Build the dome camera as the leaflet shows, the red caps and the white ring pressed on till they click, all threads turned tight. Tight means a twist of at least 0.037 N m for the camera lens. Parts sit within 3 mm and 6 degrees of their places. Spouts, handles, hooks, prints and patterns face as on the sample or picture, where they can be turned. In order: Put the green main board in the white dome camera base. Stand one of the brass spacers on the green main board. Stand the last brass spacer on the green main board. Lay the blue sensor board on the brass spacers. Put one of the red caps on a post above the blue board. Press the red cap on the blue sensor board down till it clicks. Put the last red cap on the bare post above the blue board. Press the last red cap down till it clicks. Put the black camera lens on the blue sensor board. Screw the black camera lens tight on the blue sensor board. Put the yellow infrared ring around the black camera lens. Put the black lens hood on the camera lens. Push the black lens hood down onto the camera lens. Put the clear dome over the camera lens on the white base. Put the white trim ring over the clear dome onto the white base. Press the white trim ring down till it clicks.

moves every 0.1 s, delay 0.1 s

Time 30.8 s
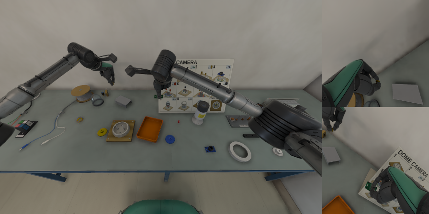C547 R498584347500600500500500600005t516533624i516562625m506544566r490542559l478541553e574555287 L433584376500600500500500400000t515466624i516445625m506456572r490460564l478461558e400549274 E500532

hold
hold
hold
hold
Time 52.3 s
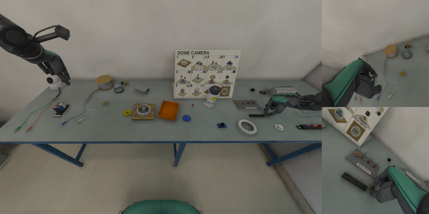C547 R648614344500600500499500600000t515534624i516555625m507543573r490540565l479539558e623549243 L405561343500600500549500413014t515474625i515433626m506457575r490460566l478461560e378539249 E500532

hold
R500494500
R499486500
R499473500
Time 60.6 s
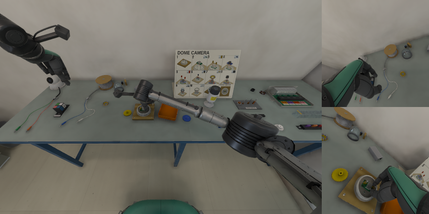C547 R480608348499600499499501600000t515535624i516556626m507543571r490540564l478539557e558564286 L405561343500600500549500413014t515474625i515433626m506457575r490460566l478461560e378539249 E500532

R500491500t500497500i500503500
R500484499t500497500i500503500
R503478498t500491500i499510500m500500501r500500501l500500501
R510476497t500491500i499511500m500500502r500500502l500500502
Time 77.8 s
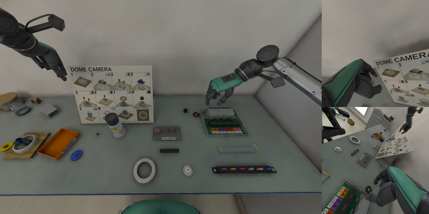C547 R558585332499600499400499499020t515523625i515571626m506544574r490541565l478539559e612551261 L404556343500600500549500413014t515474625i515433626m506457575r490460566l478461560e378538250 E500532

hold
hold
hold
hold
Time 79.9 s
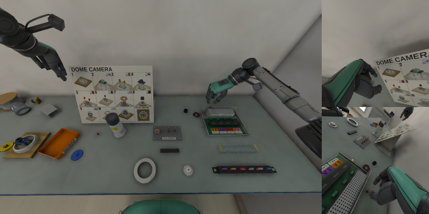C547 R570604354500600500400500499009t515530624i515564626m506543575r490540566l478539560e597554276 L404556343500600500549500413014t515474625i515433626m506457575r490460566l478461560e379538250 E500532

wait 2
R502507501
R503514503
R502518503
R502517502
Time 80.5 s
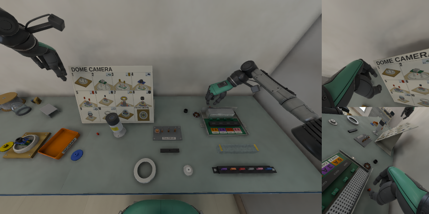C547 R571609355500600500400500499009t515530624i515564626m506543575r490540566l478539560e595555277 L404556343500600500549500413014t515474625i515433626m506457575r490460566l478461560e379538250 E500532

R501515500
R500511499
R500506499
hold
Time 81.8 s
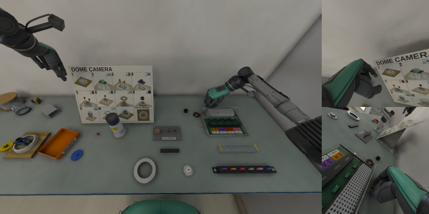C547 R571614355499600501400499500003t515533625i516559626m506544575r490540566l478539560e594557277 L404556343500600500549500413014t515474625i515433626m506457575r490460566l478461560e379538250 E500532

Rt499506500i500494500
Ri500494500
Rt500502499i500497499m500500499
Rr500500499l501500499
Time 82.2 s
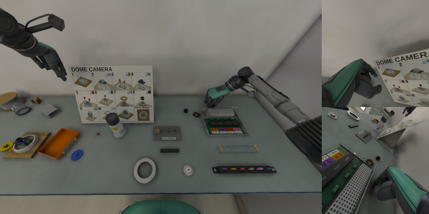C547 R571614355500600500400500500000t515536625i516555627m506544574r490540566l478539560e594557277 L404556343500600500549500413014t515474625i515433626m506457575r490460566l478461560e379538251 E500532

Rm500500498r500500498
Rl501500498
hold
hold
R499491499500501500500
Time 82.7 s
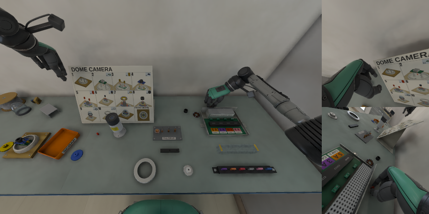C547 R571614355500600500400500500000t515536624i516555626m506544573r490540564l479539558e594557277 L404556343500600500549500413014t515474625i515433626m506457575r490460566l478461560e379538250 E500532

R499483499500504500500
R497479499500509500500e517495490
R494479498500514500500e521496485
R491480497500517500500
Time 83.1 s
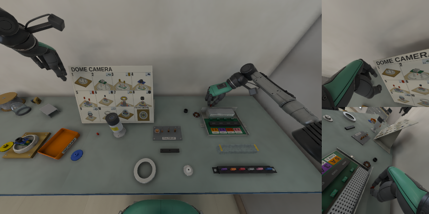C547 R570607355500600500400500509000t515536624i516555626m506544573r490540564l479539558e600555273 L404556343500600500549500413014t515474625i515433626m506457575r490460566l478461560e379538250 E500532

R490482497500518501500
R490484496500518501500
R490484496500519501500
R489485497500519500500
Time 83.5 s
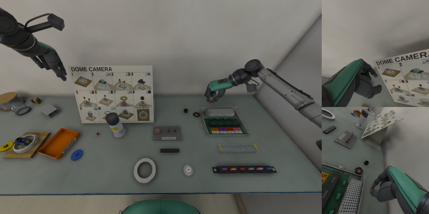C547 R566600354500600500406500535000t515536624i516555626m506544573r490540564l479539558e607555266 L404556343500600500549500413014t515474625i515433626m506457575r490460566l478461560e379538250 E500532

R489486497500518500500
R489487497500518501500
R489488497500518501500
R490488496500519501500
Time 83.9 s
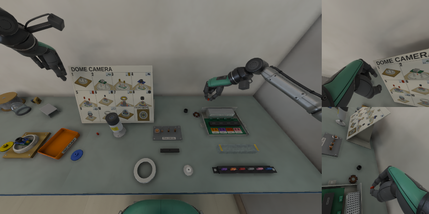C547 R561594352500600500420500560000t515536624i516555626m506544573r490540564l479539558e612553262 L404556343500600500549500413014t515474625i515433626m506457575r490460566l478461560e379538250 E500532

R490488496500519500500
R490488497500518500500e505492497
R489488497500518500500
R489487497500519500500
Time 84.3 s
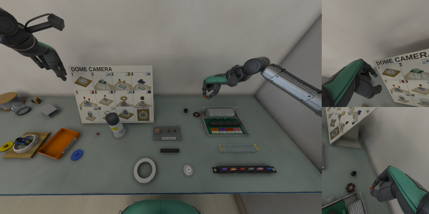C547 R557589351500600501439500579000t515536624i516555626m506544573r490540564l479539558e614550260 L404556343500600500549500413014t515474625i515433626m506457575r490460566l478461560e379538250 E500532

R488487496500519500500
R488487496500518501500
R488487496500518501500
R488486497500519500500
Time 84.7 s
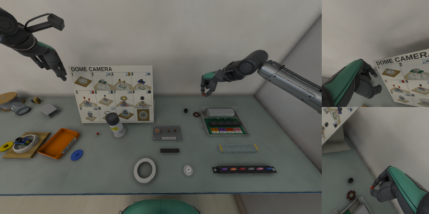C547 R552584350500600501463499593000t515536624i516555626m506544573r490540564l479539558e613550262 L404556343500600500549500413014t515474625i515433626m506457575r490460566l478461560e379538250 E500532

R487485497500519500500
R486484496500517500500
R487485496500516500500
R489488496500512500500
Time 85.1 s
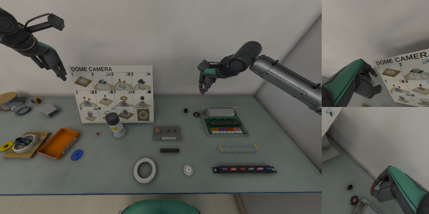C547 R546577348500600501489499599000t515536624i516555626m506544573r490540564l479539558e609549267 L404556343500600500549500413014t515474625i515433626m506457575r490460566l478461560e379538250 E500532

R492492497499508500500
R496495499
R498498500500501500500
hold
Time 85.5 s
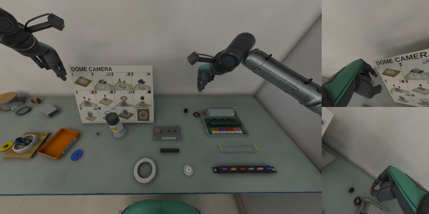C547 R544574347501600500499500600000t515536624i516555626m506544573r490540564l479539558e607549269 L405556343500600500549500413014t515474625i515433626m506457575r490460566l478461560e379538250 E500532

hold
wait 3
R501500499
hold
R500500500
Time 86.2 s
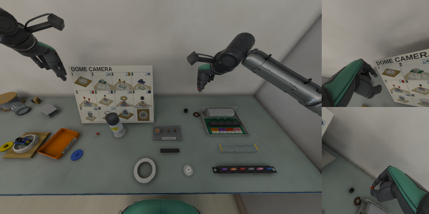C547 R544574347501600501499499600000t515536624i516555626m506544573r490540564l479539558e607549269 L404556343500600500549500413014t515474625i515433626m506457575r490460566l478461560e379538250 E500532

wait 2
B500501500
B499504500
B499509500
B498514500
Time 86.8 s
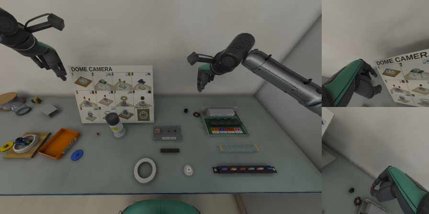C547 R543575347500600500499500600000t515536624i516555626m506544573r490540564l479539558e606549269 L404556343500600500549500413014t515474625i515433626m506457575r490460566l478461560e378538250 E500532

B497518500
B496523500
B496527500
B496531499
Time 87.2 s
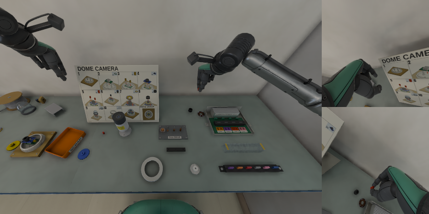C547 R544575347500600501499499600000t515536624i516555626m506544573r490540564l479539558e605549269 L404556343500600500549500413014t515474625i515433626m506457575r490460566l478461560e377538250 E500532

B495535499
B494540500
B493543500
B493546500
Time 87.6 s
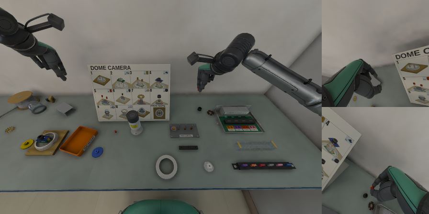C547 R544575347500600500499500600000t515536624i516555626m506544573r490540564l479539558e604549269 L404556343500600500549500413014t515474625i515433626m506457575r490460566l478461560e376538250 E500532

B493549500
B492553500
B492555500
B492557500
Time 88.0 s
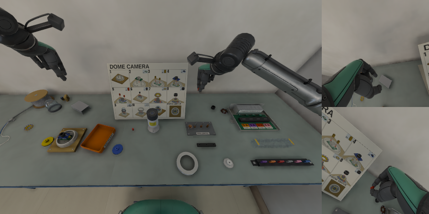C547 R544575347500600500499500600000t515536624i516555626m506544573r490540564l479539558e603549269 L404556343500600500549500413014t515474625i515433626m506457575r490460566l478461560e376538250 E500532

B491559500
B491561499
B491562499
B491563500
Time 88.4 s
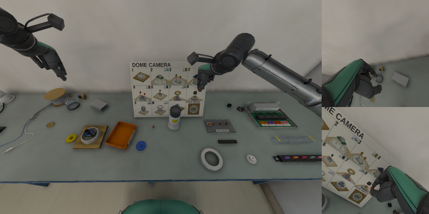C547 R544575347500600501499499600000t515536624i516555626m506544573r490540564l479539558e603549269 L404556343500600500549500413014t515474625i515433626m506457575r490460566l478461560e375538250 E500532

B490563500
B490564500
B490564500
B491563500
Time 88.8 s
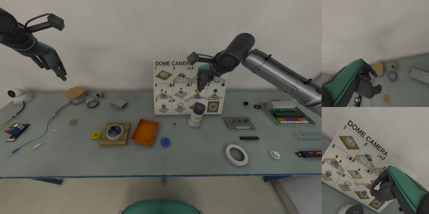C547 R544575347500600501499499600000t515536624i516555626m506544573r490540564l479539558e603549269 L404556343500600500549500413014t515474625i515433626m506457575r490460566l478461560e375538250 E500532

B491562499
B491561499
B491560500
B491558500
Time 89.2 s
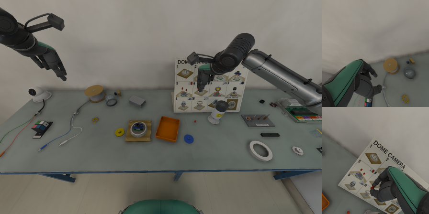C547 R544575347501600500499500600000t515536624i516555626m506544573r490540564l479539558e604549269 L404556343500600500549500413014t515474625i515433626m506457575r490460566l478461560e376538250 E500532

B492555500
B492553500
B493550500
B493547499
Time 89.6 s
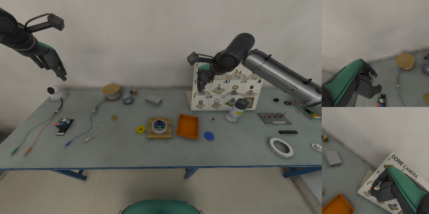C547 R544575347501600501499499600000t515536624i516555626m506544573r490540564l479539558e604549269 L404556343500600500549500413014t515474625i515433626m506457575r490460566l478461560e376538250 E500532

B493544499
B494541500
B495537500
B495533500
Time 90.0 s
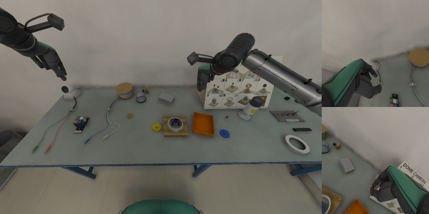C547 R544574347501600501499499600000t515536624i516555626m506544573r490540564l479539558e605549269 L405556343500600500549500413014t515474625i515433626m506457575r490460566l478461560e377538250 E500532

B495528500
B496524500
B497520500
B498515500
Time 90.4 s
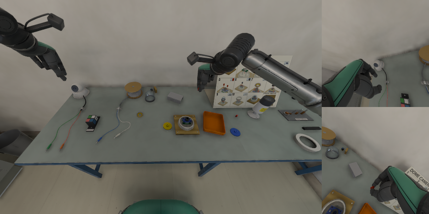C547 R544574347501600501499499600000t515536624i516555626m506544573r490540564l479539558e606549269 L405556343500600500549500413014t515474625i515433626m506457575r490460566l478461560e378538250 E500532

B499510500
B499506500
hold
hold
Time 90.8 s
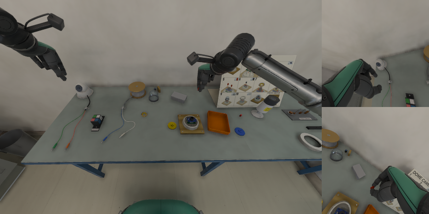C547 R544575347501600500499500600000t515536624i516555626m506544573r490540564l479539558e607549269 L405556343500600500549500413014t515474625i515433626m506457575r490460566l478461560e379538250 E500532

hold
hold
hold
hold
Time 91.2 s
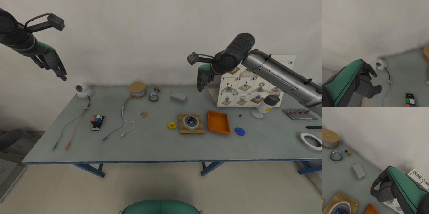C547 R544575347500600501499499600000t515536624i516555626m506544573r490540564l479539558e607549269 L404556343500600500549500413014t515474625i515433626m506457575r490460566l478461560e379538250 E500532

hold
R500505494
R499511487
R498518480
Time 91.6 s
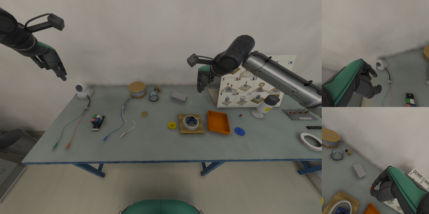C547 R543577345501600501499499600000t515536624i516555626m506544573r490540564l479539558e608550268 L404556343500600500549500413014t515474625i515433626m506457575r490460566l478461560e379538250 E500532

R498523474
R498528470
R498531470
R498532475
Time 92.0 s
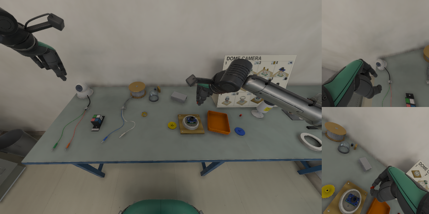C547 R543588333501600501499499600000t515536624i516555626m506544573r490540564l479539558e613553260 L404556343500600500549500413014t515474625i515433626m506457575r490460566l478461560e379538250 E500532

R498529481
R499523489
R500516495
R500508498
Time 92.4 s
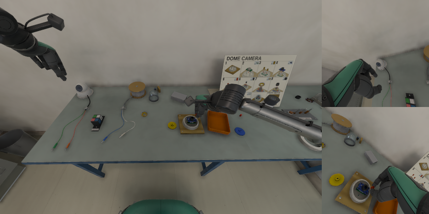C547 R542599327501600501499499600000t515536624i516555626m506544573r490540564l479539558e614556256 L404556343500600500549500413014t515474625i515433626m506457575r490460566l478461560e379538250 E500532

hold
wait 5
R500500500501500500500
R500500499503500499500
R499501498505500499500
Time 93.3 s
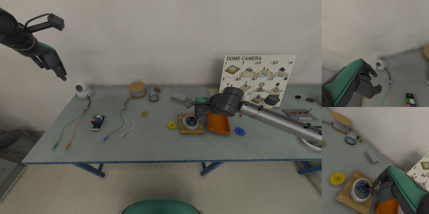C547 R542599327501600502499498600000t515536624i516555626m506544573r490540564l479539558e615556255 L404556343500600500549500413014t515474625i515433626m506457575r490460566l478461560e379538250 E500532

R499502498505500499500
R500502499504500499500
R500502499
R500502500
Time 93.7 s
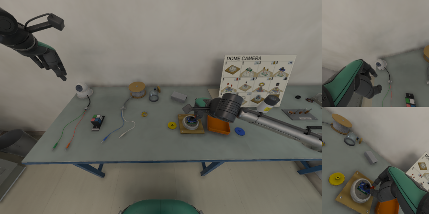C547 R542600327502600508499492600000t515536624i516555626m506544573r490540564l479539558e615557254 L404556343500600500549500413014t515474625i515433626m506457575r490460566l478461560e379538250 E500532

R500502500e500497502
R500502500
R501502500
R501502500
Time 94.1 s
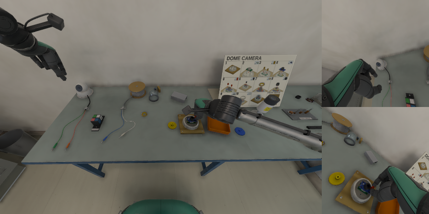C547 R542601327502600508499492600000t515536624i516555626m506544573r490540564l479539558e615556254 L404556342500600500549500413014t515474625i515433626m506457575r490460566l478461560e379538250 E500532

R500502500
R500503499
R500504499
R500503500
